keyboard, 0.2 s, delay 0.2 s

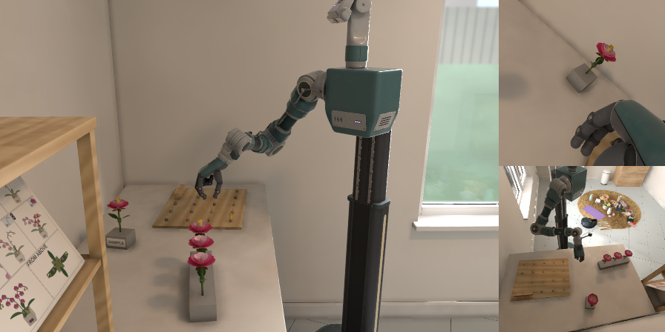R -142 551 1518, -1 100 -1, -100 -1 -9, 22, tips 15 29 124, 24 65 125, 6 65 125, -10 40 66, -21 39 59. Base. Camera 727, 0 28 96, 100 0 0

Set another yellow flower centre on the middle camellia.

> f7 w42 e7 x1
